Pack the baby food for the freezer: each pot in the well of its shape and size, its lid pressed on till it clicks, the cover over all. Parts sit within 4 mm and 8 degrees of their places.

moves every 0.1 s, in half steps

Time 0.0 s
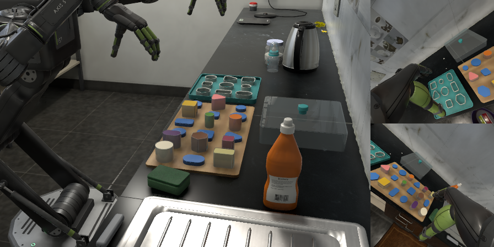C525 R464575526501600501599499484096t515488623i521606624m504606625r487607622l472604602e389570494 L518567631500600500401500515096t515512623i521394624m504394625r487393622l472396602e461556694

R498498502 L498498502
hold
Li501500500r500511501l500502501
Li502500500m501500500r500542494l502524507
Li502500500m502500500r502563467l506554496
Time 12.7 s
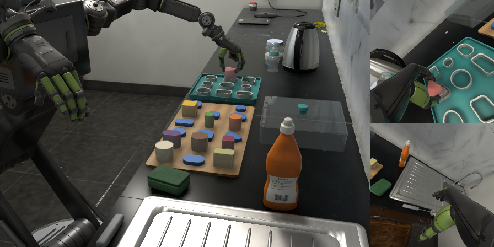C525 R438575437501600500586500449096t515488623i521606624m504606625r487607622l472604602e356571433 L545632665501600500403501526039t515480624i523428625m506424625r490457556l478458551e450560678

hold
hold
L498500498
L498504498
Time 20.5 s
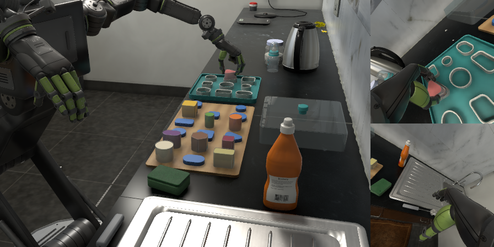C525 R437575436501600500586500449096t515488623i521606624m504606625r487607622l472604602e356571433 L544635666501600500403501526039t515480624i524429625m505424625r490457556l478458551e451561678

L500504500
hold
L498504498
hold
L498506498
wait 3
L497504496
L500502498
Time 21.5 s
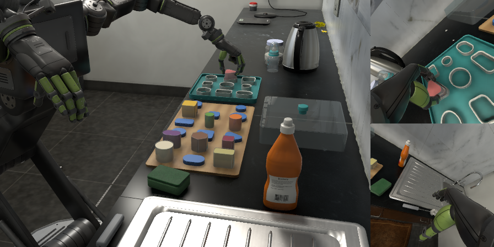C525 R437575436501600500586500449096t515488623i521606624m504606625r487607622l472604602e356571433 L545635666501600500403501526039t515480624i524429625m505423625r490457556l478458551e451561678

hold
L498504498
L498506498
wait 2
L499504496
hold
L498504498
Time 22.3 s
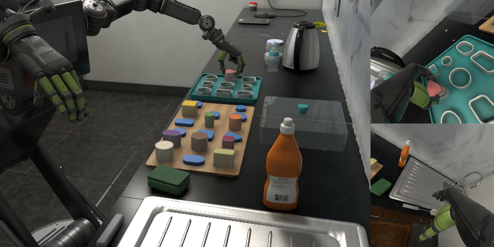C525 R437575436501600500586500449096t515488623i521606624m504606625r487607622l472604602e356571433 L545635666501600500403501526039t514480624i524429625m505423625r490457556l478458551e452561678

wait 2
L498506498
L500504498
L499502494
L497502494
L497504496t502479495m501513496
hold
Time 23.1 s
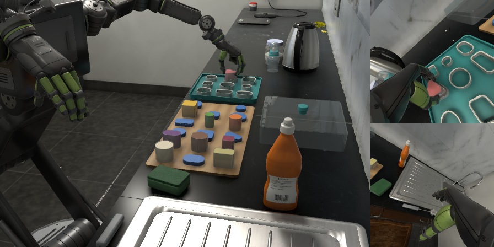C525 R438575436501600500586500449096t515488623i521606624m504606625r487607622l472604602e356571433 L545635665501600500403501526039t514480624i524429625m506423625r490457556l478458551e452561678

L498506498
hold
L497504494
L499502494
hold
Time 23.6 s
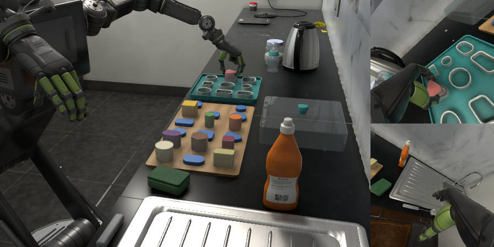C525 R437575436501600500586500449096t515488623i521606624m504606625r487607622l472604602e356571433 L545635665501600501403501526039t514480624i524429625m506423625r490457556l478458551e452561678

L499504496
L498506498
L498506498
hold
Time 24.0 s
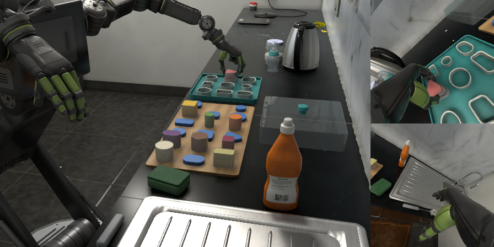C525 R437575436501600500586500449096t515488623i521606624m504606625r487607622l472604602e356571433 L545635665501600500403501526039t514480624i524429625m506423625r490457556l478458551e452561678

L497504494
L497502492
L497502492
L495500491t503479496i498507499
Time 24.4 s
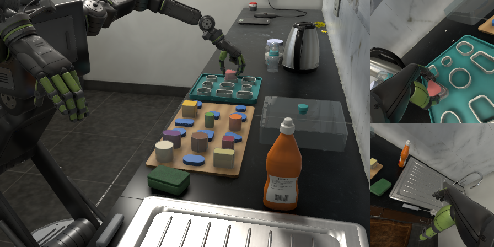C525 R438575437501600500586500449096t515488623i521606624m504606625r487607622l472604602e356571433 L545635665501600501403501526039t514480624i524429625m506423625r490457556l478458551e452561678

L493500491
hold
L494498497
L494500497
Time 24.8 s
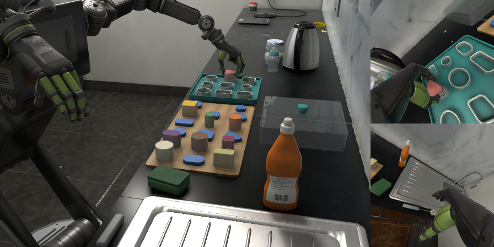C525 R438575437501600500586500449096t515488623i521606624m504606625r487607622l472604602e356571433 L544635664501600501403501526039t515480624i523429625m506423625r490457556l478458551e451560678

L495500497
L494498499
L494498501
L496500501
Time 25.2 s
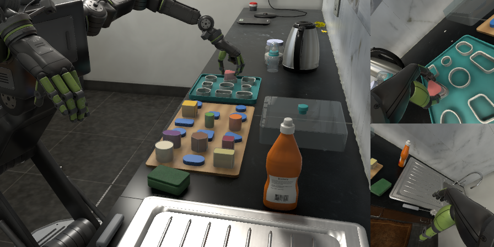C525 R438575436501600500586500449096t515488623i521606624m504606625r487607622l472604602e356571433 L544635664501600500404501526039t516479625i524428625m506423625r490457556l478458551e451560678

L498502498
L498502498
L498502500
L498504502
L498500502
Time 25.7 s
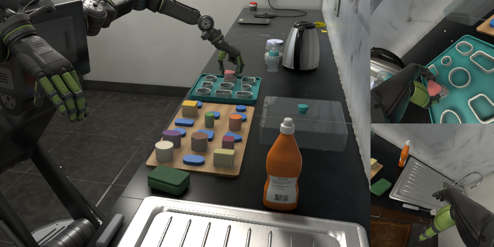C525 R437575436501600500586500449096t515488623i521606624m504606625r487607622l472604602e356571433 L544635664501600500404501526039t516479625i524428625m506423625r490457556l478458551e451560678

L497500505
L499500504
L499498506
L497498506
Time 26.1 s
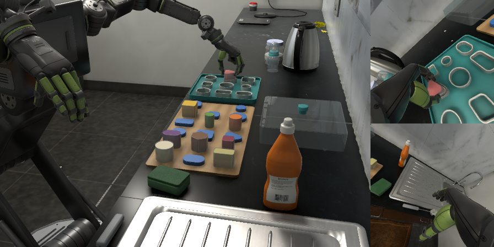C525 R438575436501600500586500449096t515488623i521606624m504606625r487607622l472604602e356571432 L544635665501600500404501526039t517479625i524428625m506423625r490457556l478458551e451560678

L497498505500500500500
L497496506t499480495
L499496506
L499500504
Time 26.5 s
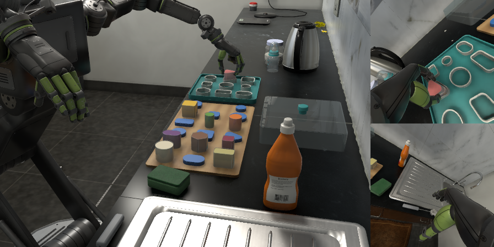C525 R438575436501600500586500449096t515488623i521606624m504606625r487607622l472604602e356571432 L544635666501600500404501527039t517479625i524428625m506423625r490457556l478458551e451560678

L498502502
L498502502
L498502502
hold
L500504500
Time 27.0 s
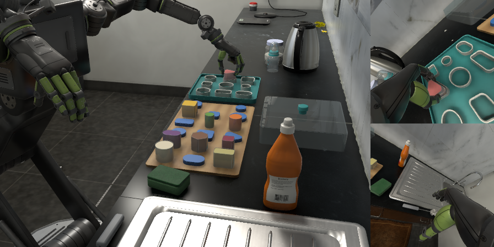C525 R437575436501600500586500449096t515488623i521606624m504606625r487607622l472604602e356571433 L544635666501600500404501526039t516479624i524428625m506423625r490457556l478458551e451560678

L500502500
L500500502
L500500500
L500502500
Lt498480495
L498504498
L498506498
L500504500
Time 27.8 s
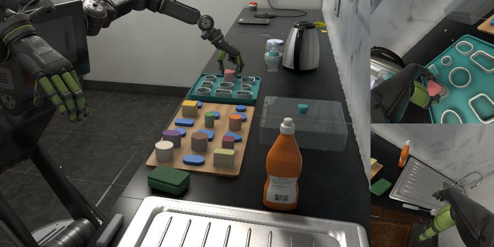C525 R437575436501600500586500449096t515488623i521606624m504606625r487607622l472604602e356571433 L544635666501600500403501526039t515479624i523429625m506423625r490457556l478458551e451560678

L502502500
hold
L500502498
hold
L498504498
hold
